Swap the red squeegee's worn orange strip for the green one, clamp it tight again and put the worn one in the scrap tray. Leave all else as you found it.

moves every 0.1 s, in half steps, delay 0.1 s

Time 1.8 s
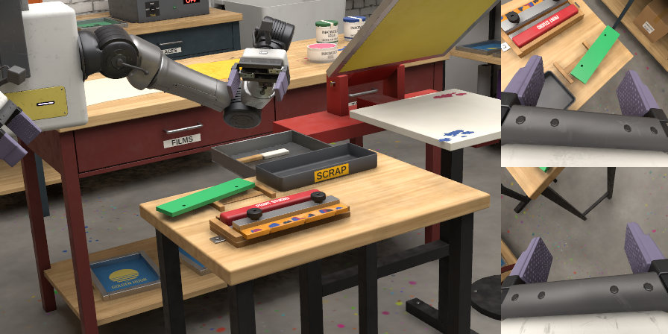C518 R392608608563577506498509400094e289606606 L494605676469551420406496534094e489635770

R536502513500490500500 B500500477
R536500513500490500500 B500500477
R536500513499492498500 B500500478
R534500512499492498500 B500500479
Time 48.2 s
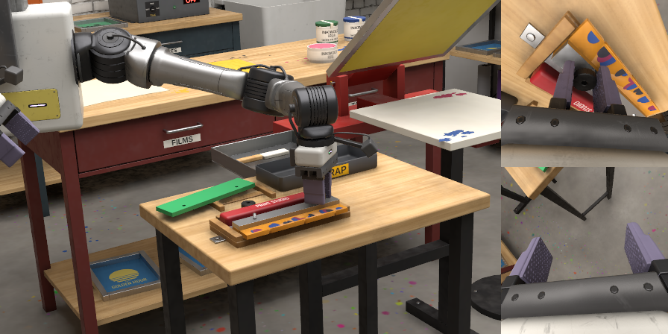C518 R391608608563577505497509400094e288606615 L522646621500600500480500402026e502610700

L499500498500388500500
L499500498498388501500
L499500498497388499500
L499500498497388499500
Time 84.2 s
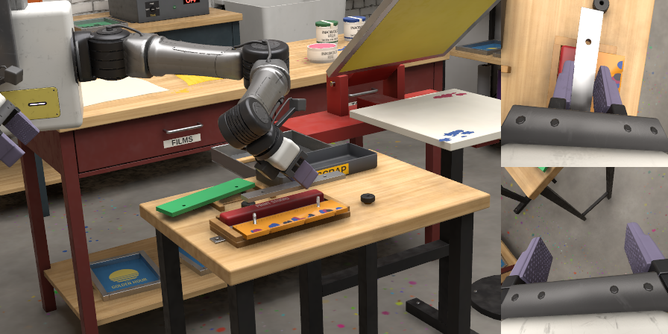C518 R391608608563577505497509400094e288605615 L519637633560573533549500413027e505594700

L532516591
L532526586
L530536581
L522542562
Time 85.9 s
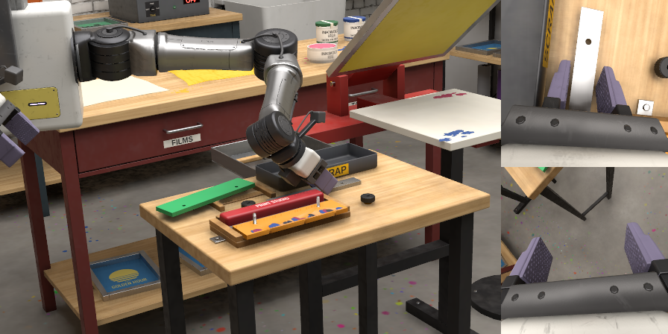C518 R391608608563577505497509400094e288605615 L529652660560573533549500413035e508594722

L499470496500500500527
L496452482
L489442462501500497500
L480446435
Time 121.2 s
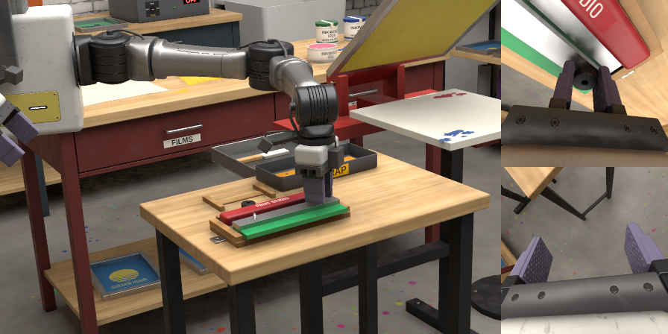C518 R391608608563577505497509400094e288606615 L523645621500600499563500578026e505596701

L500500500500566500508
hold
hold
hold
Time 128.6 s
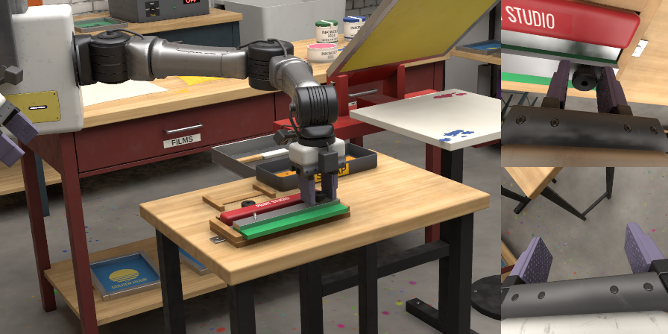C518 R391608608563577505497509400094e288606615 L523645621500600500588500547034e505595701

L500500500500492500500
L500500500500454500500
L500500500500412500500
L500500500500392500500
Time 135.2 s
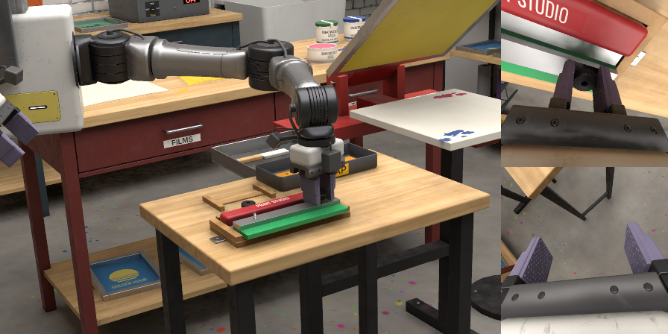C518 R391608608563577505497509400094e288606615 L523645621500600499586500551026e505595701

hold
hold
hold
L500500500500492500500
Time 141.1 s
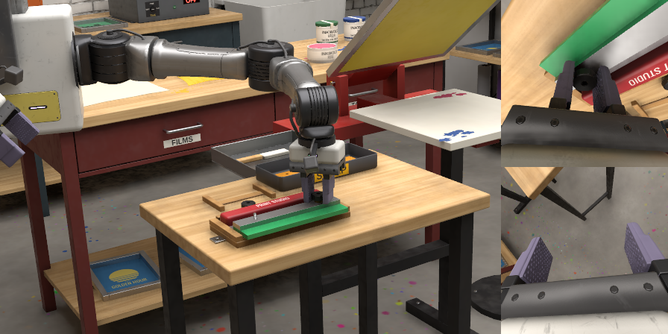C518 R391608608563577505497509400094e288606615 L523646621500600500416500555026e505596701

L499500498499612498500
L499500498500612500500
L499500498500612500500
L499500498500612500500
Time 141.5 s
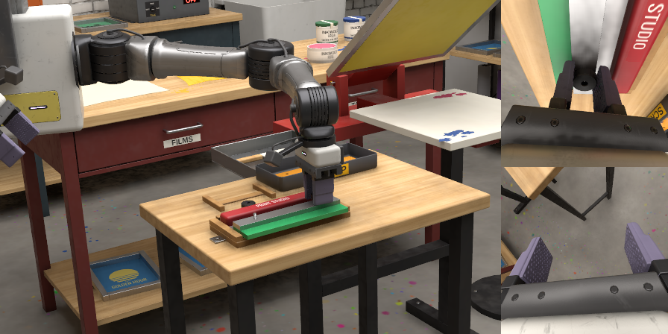C518 R391608608563577505497509400094e288606615 L523646621500600500485500599026e505595701

L499500498500612500500
L499500498500612500500
L500500500500612500500
L500500500500606500510e501494502
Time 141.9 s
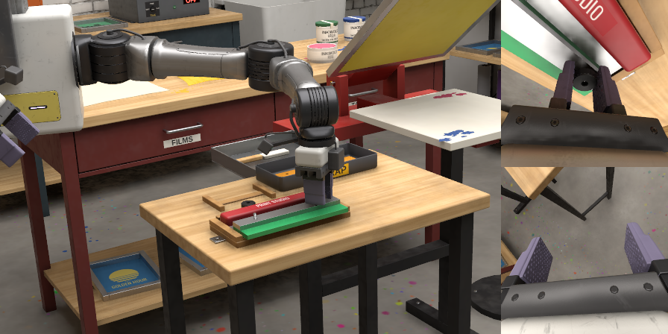C518 R391608608563577505497509400094e288606615 L523646621500600500563500578026e505596701

L500500500500566500508
L500500500500524500500
hold
hold
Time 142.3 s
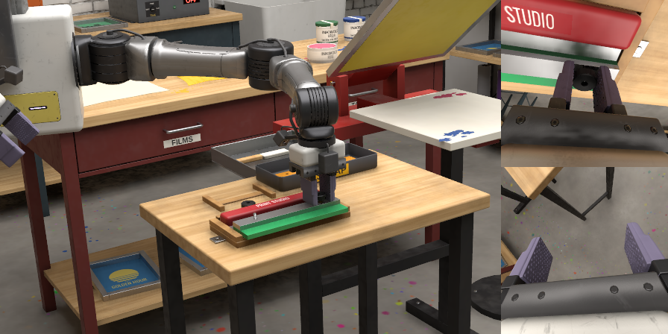C518 R391608608563577505497509400094e288606615 L523646621500600500588500547034e505595701

hold
L500500500500492500500
L500500500500454500500
L500500500500412500500
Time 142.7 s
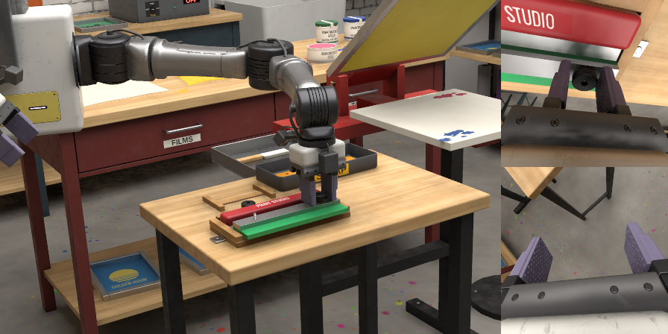C518 R391608608563577505497509400094e288606615 L523646621500600500585500552034e505595701

L500500500500392500500
L500500500500388500500
L500500500500388500500
L500500500500388500500
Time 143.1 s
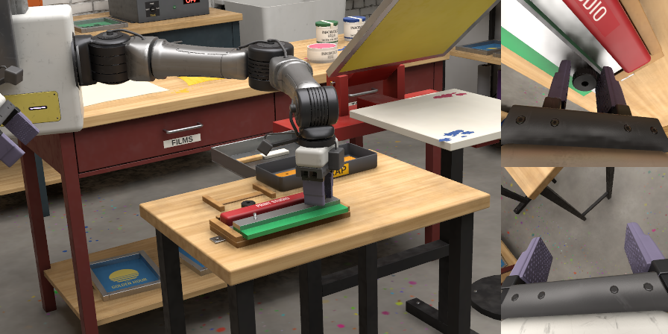C518 R391608608563577505497509400094e288606615 L523646621500600500522500597034e505596701

L500500500499388498500e501494502
L500500500499388498500
L500498500498388501500
L500500500498388501500
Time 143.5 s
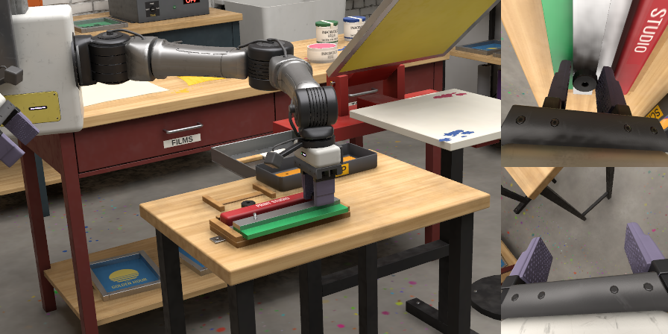C518 R391608608563577505497509400094e288607615 L523646621500600500443500582034e505595701

L500500500500388500500
L500500500500388500500
L500500500500388500500
L500500500500388500500
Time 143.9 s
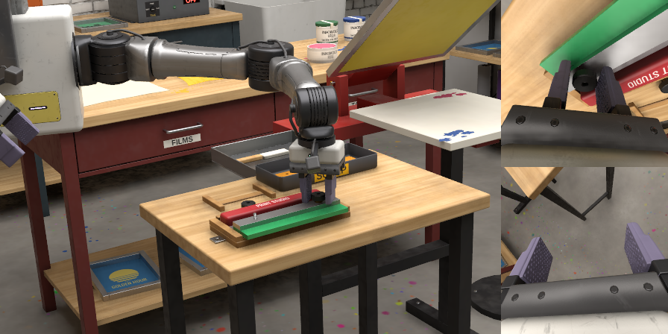C518 R391608608563577505497509400094e288607615 L523646621500600500401500512034e505596701

L500500500500388500500e500494500
L500500500500388500500
L500500500500388500500
L500502500500388500500
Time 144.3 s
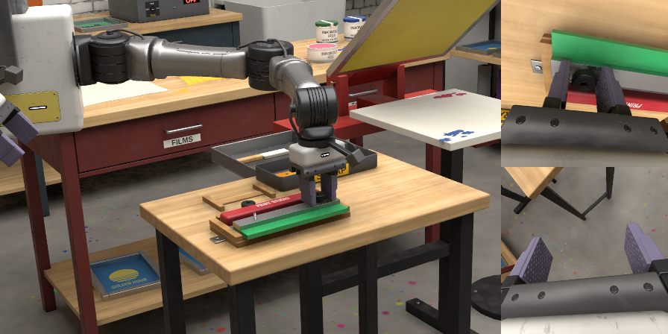C518 R391608608563577505497509400094e288606615 L523646621500600500424500435034e505595701

L500500500500390500500
L500500500499388498500
L500500500499388498500
L500500500500388500500
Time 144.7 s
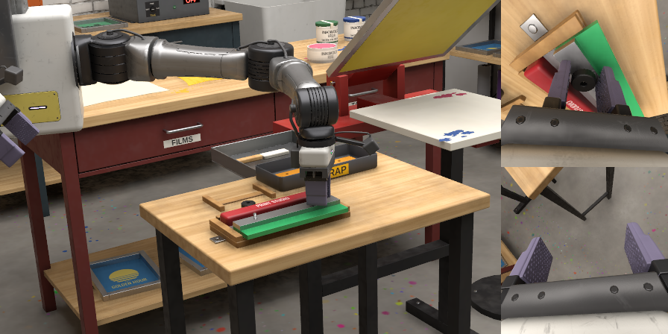C518 R391608608563577505497509400094e288606615 L523646621500600500498500400034e505596701

L500500500498390501500e501496502
L500500500498388501500
L501500502500388500500
L500500500500396500500
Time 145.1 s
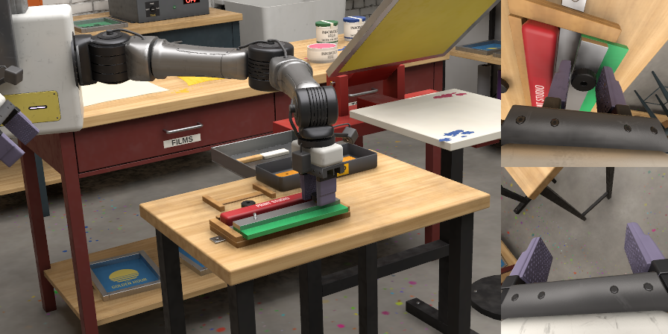C518 R391608608563577505497509400094e288606615 L523646621500600499572499431034e505596701

L499500498500434500500
L500500500
hold
L500500500500500500481
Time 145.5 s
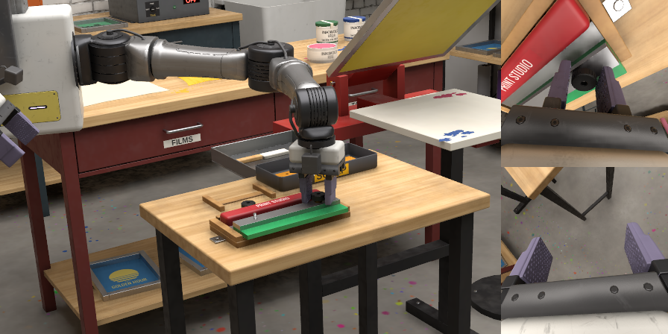C518 R391608608563577505497509400094e288606615 L523646621500600500593500464034e505596701

hold
hold
hold
hold
hold
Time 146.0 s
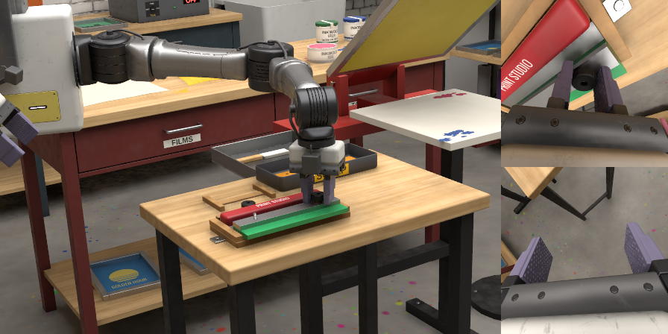C518 R391608608563577505497509400094e288606615 L523646621500600500593500464027e505596701

hold
hold
L500500500500544500500
L500500500500586500500
L502500499500602500500
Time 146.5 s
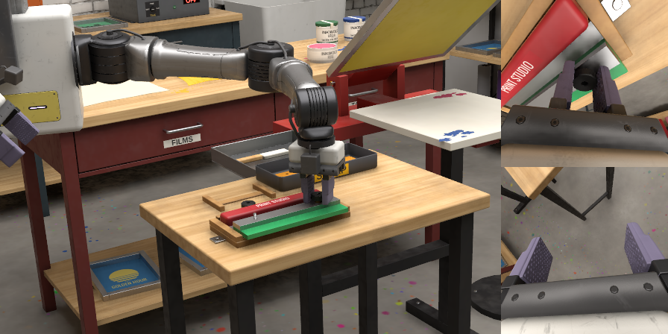C518 R391608608563577505497509400094e288606615 L523646621500600500583500445026e505596701

L502500499500604500500e500496500
L502500499500606500500
L502500499500604500500
L502500499500604500500
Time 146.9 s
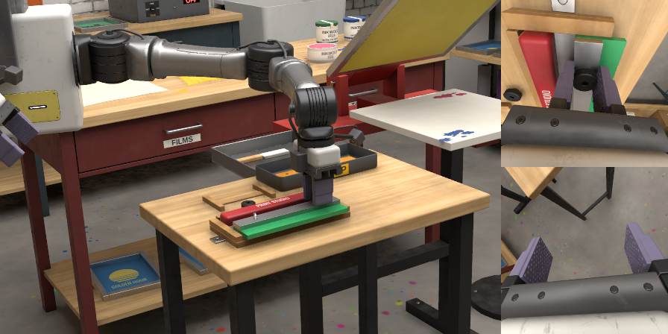C518 R391608608563577505497509400094e288606615 L522646621500600499521499402026e505596701

L502500499502604499500
L502500499502604499500
L502500499500604500500
L502500499500604500500e501492497
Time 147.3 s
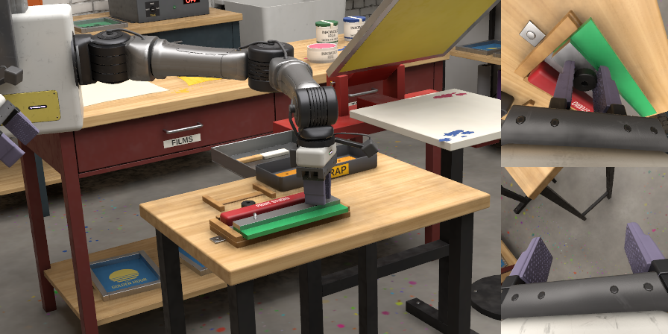C518 R391608608563577505497509400094e288606615 L522646621500600499447499415026e505596701

L501500497502604499500
L501500497500604500500
L501500497499604498500
L501500497499604498500
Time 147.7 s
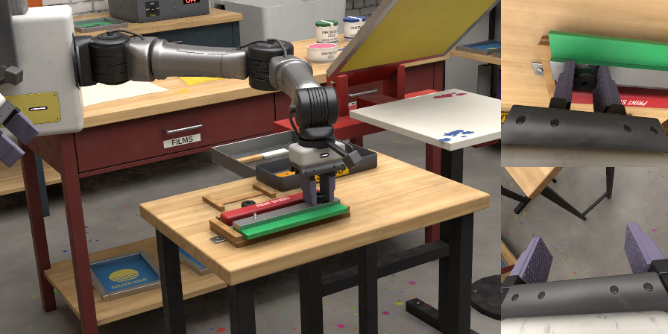C518 R391608608563577505497509400094e288607615 L523646621500600500403500477026e505595701

L501500497500604500500
L501500497500606500500
L501500497499604498500
L499500498499596498500
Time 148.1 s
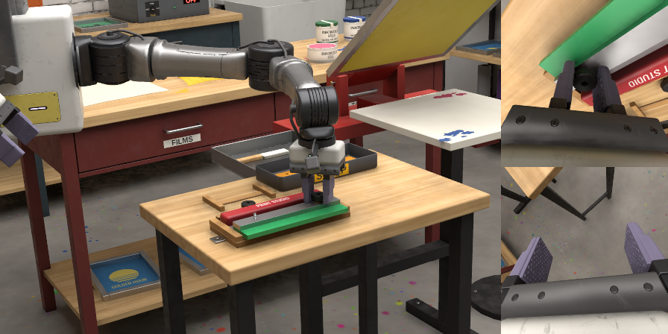C518 R391608608563577505497509400094e288607615 L523646621500600500414500552026e505596701

L499500498500586500500
L499500498500570500500
L499500498500554500500
L499500498500532500500e500490500
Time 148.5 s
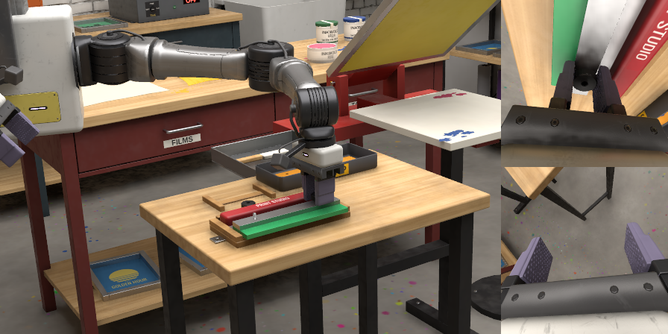C518 R391608608563577505497509400094e288607615 L523646621500600500455500590026e505596701

L501500497500514500500
hold
L502500499
L502500499500500500500
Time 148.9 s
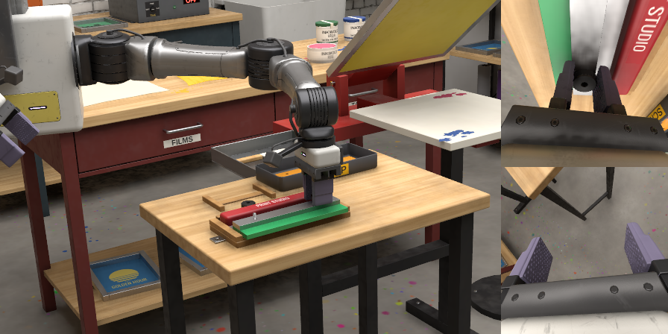C518 R391608608563577505497509400094e288607615 L523646621500600500464500593026e505595701

hold
hold
hold
L501500497500500500512
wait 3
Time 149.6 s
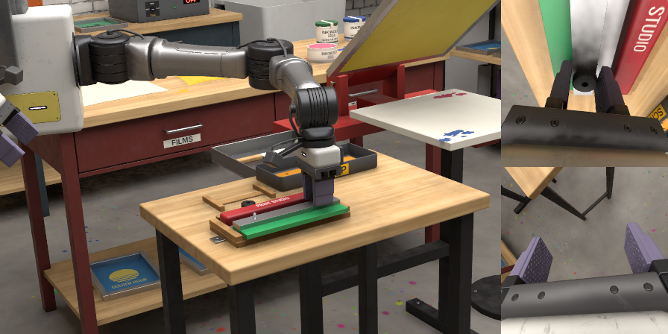C518 R391608608563577505497509400094e288607615 L523646621500600500464500593038e505595701

L501498502
L501490502
L498480501
L489476504499486498500
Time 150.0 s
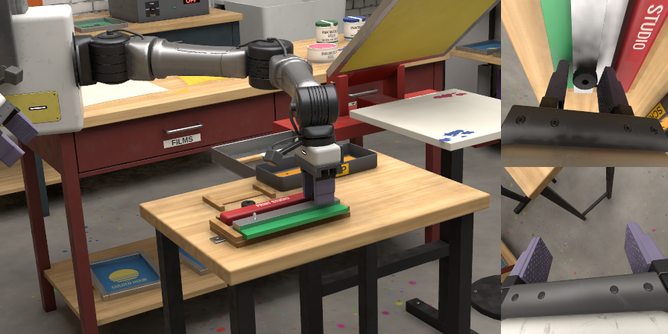C518 R391608608563577505497509400094e288607615 L523644621500600500464500593038e505594701

L477476512499468498500
L457482523500442500500
L439490532501418502500
L428496536500404500500
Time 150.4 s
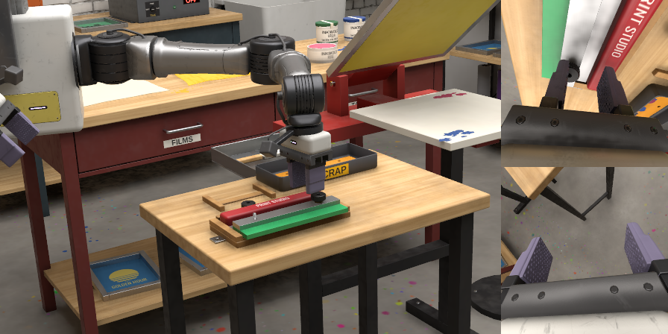C518 R391608608563577505497509400094e288607615 L514640625500600500430500571038e507593707

L426502536500400500500
L426510536501398502500
L428514538501398502500
L432522534500406500500
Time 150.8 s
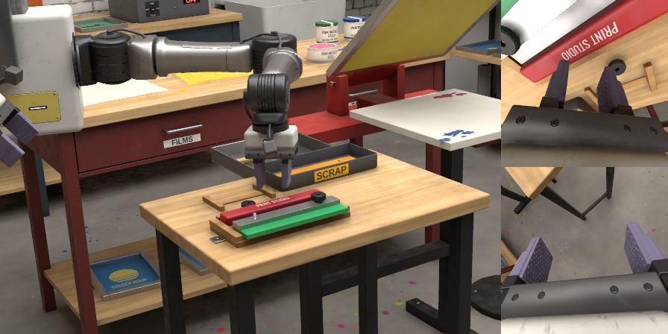C518 R391608608563577505497509400094e288607615 L498641633500600500400500505038e508594715

L440532529500418500500
L460534520500444500500
L481528511500472500500
L492516503501490502500
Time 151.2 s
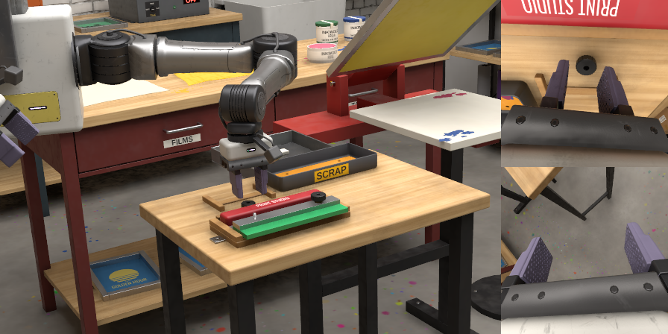C518 R391608608563577505497509400094e288607615 L489648638501600500407501463038e508595717

hold
L500500500
hold
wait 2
L500510500
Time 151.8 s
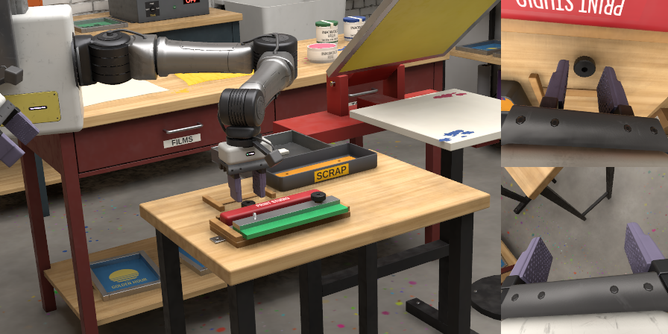C518 R391608608563577505497509400094e288607615 L489648638500600500408500462038e508595717

L498518501497498499500e501498502
L498524501e501498502
L500524500e500502500
L500520500e500504500
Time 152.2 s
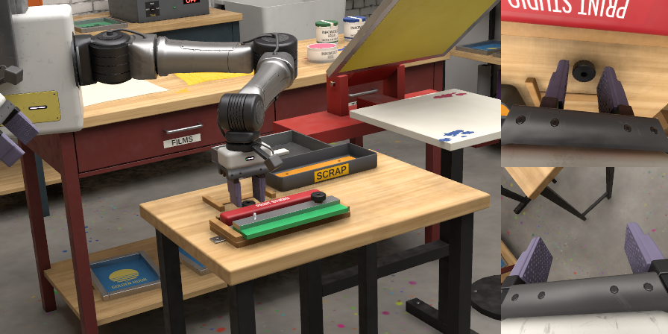C518 R391608608563577505497509400094e288607615 L489652638500600499408500461038e508595717

L500512500e500502500
Le500500500
L500502500
hold
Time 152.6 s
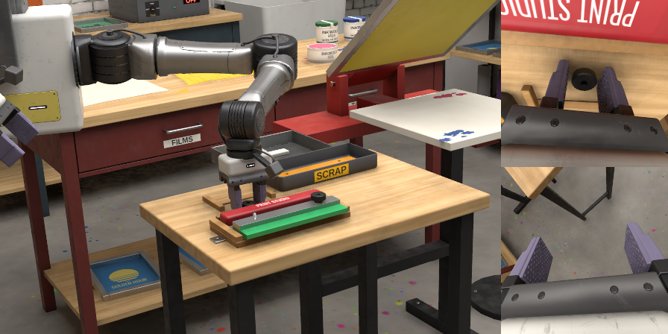C518 R391608608563577505497509400094e288606615 L489655638500600499408500461038e508595717

L500500500500500500477
hold
hold
hold
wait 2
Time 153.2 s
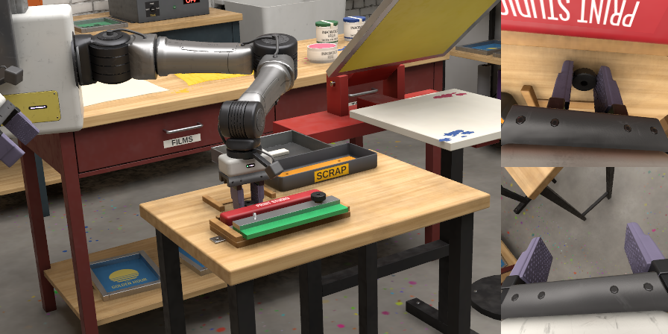C518 R391608608563577505497509400094e288606615 L489655638500600499408500461026e508595717

hold
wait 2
L500492500
L500484500
L500480500
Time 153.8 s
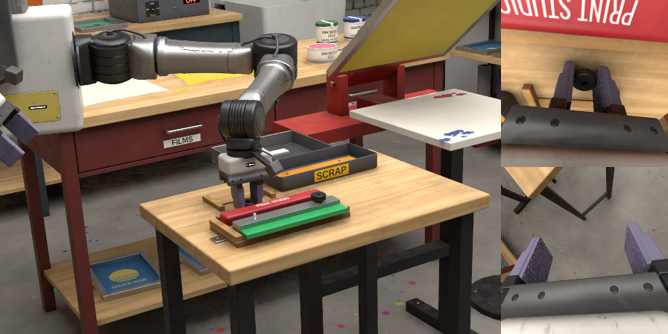C518 R391608608563577505497509400094e288606615 L489653638500600499408500461026e508595717

L500482500
L500490500
hold
L500500500
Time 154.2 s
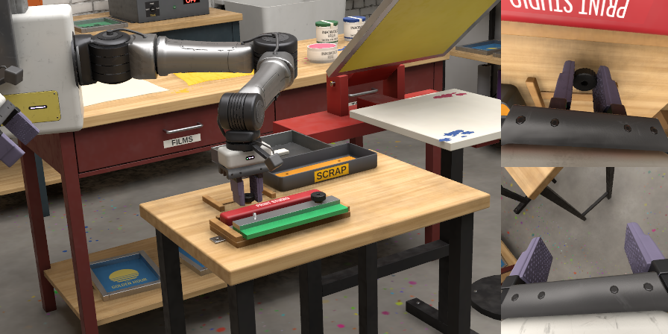C518 R391608608563577505497509400094e288606615 L489651638500600499408500461026e508595718

hold
L500498500
L501488496500492500500
L502476487500478500500
L504470469500448500500
L504468452500420500500
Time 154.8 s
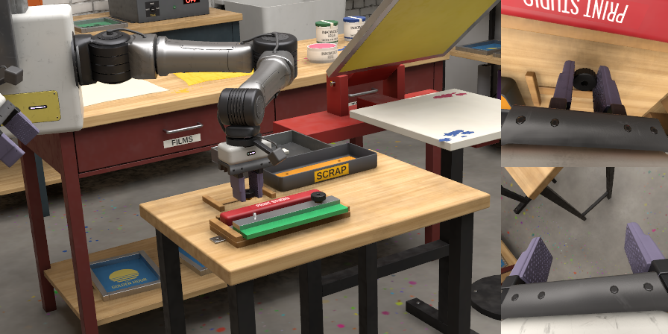C518 R391608608563577505497509400094e288606615 L489646635500600499418500443026e508594715

L505474441500404500500
L506482439500398500500e490496442
L506488439500394500500e488492441
L506488439499392498500
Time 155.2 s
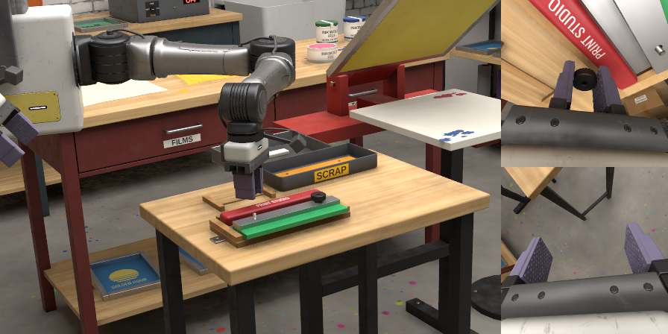C518 R391608608563577505497509400094e288607615 L490642622500600500478500402026e506594703

L506492439500392500500
L505496441498396501500
L504500446499402498500
L506500451499412498500
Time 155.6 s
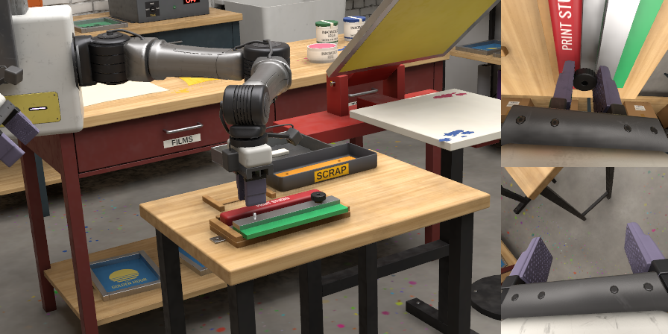C518 R391608608563577505497509400094e288607615 L491641610500600500553500415026e502595691

L504502463499436498500
L503502478500460500500
L501502491500482500500
L501502497498494501500
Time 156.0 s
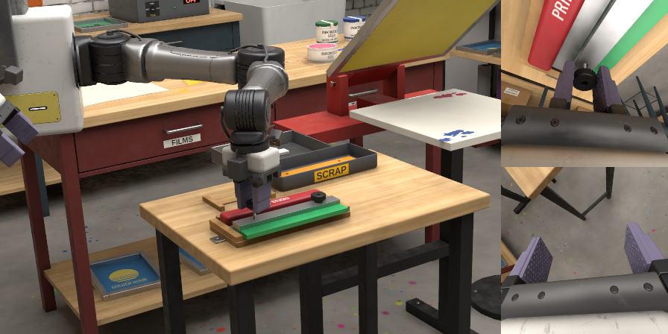C518 R391608608563577505497509400094e288607615 L492641604500600501578500438026e499595685

L500500500
hold
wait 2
L498502501
L499506503502500499500
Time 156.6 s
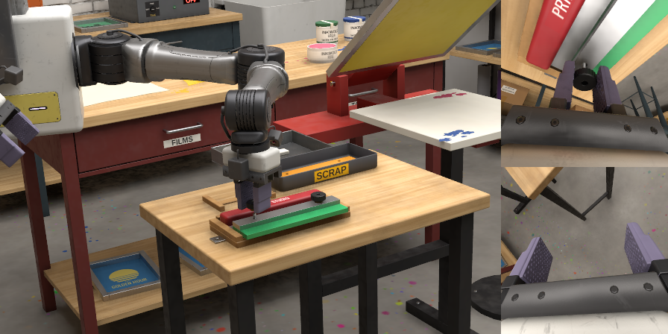C518 R391608608563577505497509400094e288607615 L492641604500600500578500438026e499595686

L499508503
L500508500
L500508500
L500510500
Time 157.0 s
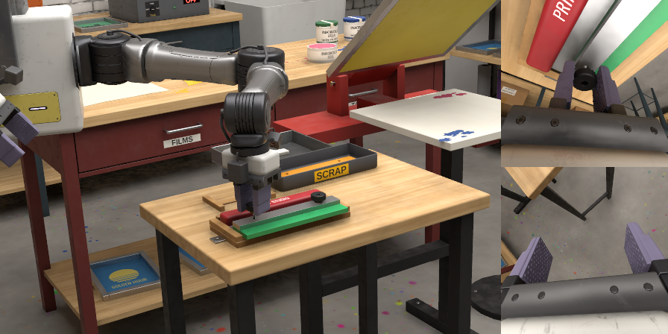C518 R391608608563577505497509400094e288607615 L492643604500600501578500438026e499596686

L500510500
L500508500
L500506500
hold
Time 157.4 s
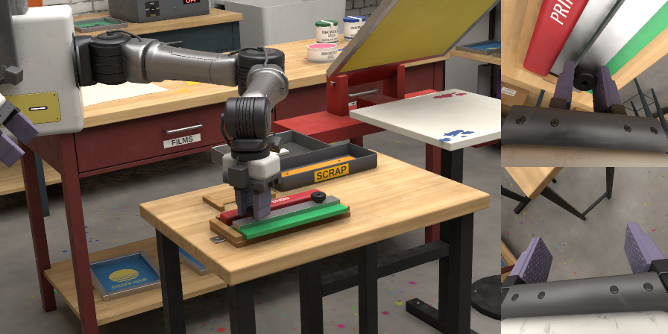C518 R391608608563577505497509400094e288607615 L492645604500600501578501438026e499596685

hold
L498502501500546500500
L498502501500594500500
L498502501500610500500e501496502
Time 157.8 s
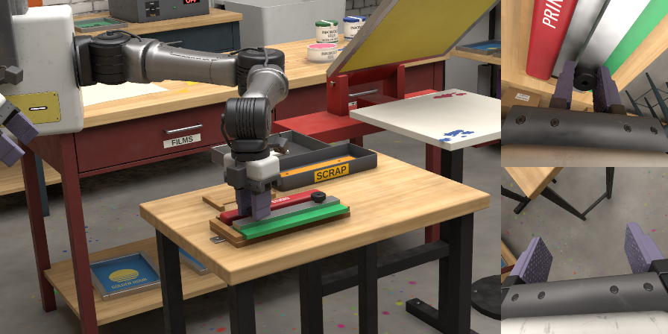C518 R391608608563577505497509400094e288607615 L492645604500600501553500415026e499597685

L500502500500610500500
L500502500501612502500
L500502500501612502500
L500502500501612502500
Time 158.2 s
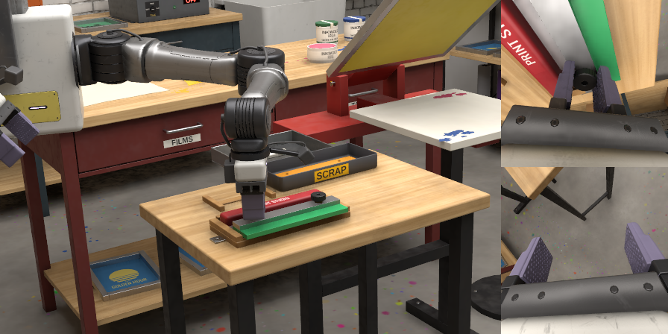C518 R391608608563577505497509400094e288606615 L492645604500600500474500404026e499596686

L500502500500612500500e501496502
L500502500500612500500
L500502500503612501500
L500502500502612499500
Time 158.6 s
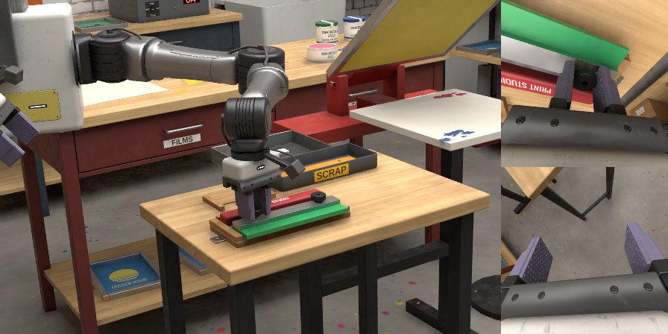C518 R391608608563577505497509400094e288606615 L492645604500600500411500455026e499596686

L500502500500612500500
L498502501503612501500
L498502501502612499500e500496500
L498502501501612502500
